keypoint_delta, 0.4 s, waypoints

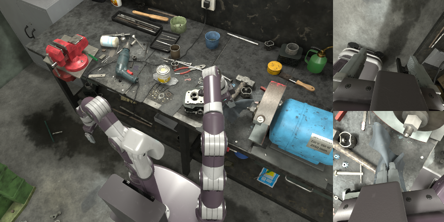R 207 1005 749, 44 90 3, 8 -1 -100, 6. L -505 1301 807, 0 100 0, 36 0 93, 94. Camera 1763, -7 81 58, 100 8 0

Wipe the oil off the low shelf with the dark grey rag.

R427550445515490505517490514 L500500500
